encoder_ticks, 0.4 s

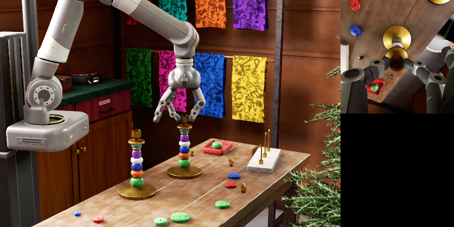R joints -25 14 -13 108 -15 68 162, 535 110 214, 0 0 -100, -99 -16 0, 23, tips 0 -25 175, 30 96 176, 0 21 177, -30 95 176. Torso joints 733. Camera 934 -1740 669, -23 95 -23, 97 24 0
1769,2212,1898,3274,1877,2825,3888,23,0,-25,175,30,96,176,0,21,177,-30,95,176,733

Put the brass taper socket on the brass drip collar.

1769,2213,1899,3275,1878,2823,3886,31,0,-28,175,30,95,176,0,24,177,-30,95,176,733
